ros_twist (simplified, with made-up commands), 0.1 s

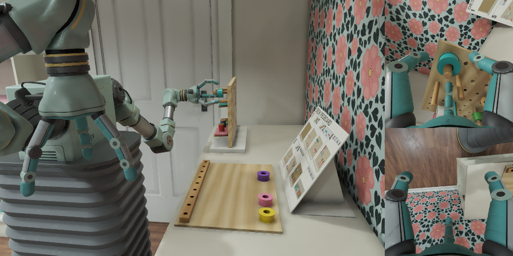R 305 -409 351, 0 0 -100, 57 82 0, 142, tips 0 -82 147, 71 41 147, -71 41 147. L 397 664 299, 100 1 5, 4 -76 -65, 87, tips 0 51 146, 45 -26 146, -45 -26 146. Base. Camera 565 -808 530, -19 95 -26, 98 19 -5

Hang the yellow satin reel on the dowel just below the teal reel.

right_twist: {linear: {x: 0.000, y: 0.000, z: 0.000}, angular: {x: 0.00, y: 0.00, z: 0.00}}
right_gripper: {position: 0.142}
right_thumb: {thumb_x: 0.000, thumb_y: 0.000, thumb_z: 0.000}
right_index: {index_x: 0.000, index_y: 0.000, index_z: 0.000}
right_middle: {middle_x: 0.000, middle_y: 0.000, middle_z: 0.000}
left_twist: {linear: {x: -0.078, y: -0.088, z: -0.037}, angular: {x: 0.04, y: 0.25, z: -0.18}}
left_gripper: {position: 0.088}
left_thumb: {thumb_x: 0.000, thumb_y: 0.000, thumb_z: 0.000}
left_index: {index_x: 0.000, index_y: 0.000, index_z: 0.000}
left_middle: {middle_x: 0.000, middle_y: 0.000, middle_z: 0.000}
cmd_vel: {linear: {x: 0.000, y: 0.000}, angular: {z: 0.00}}
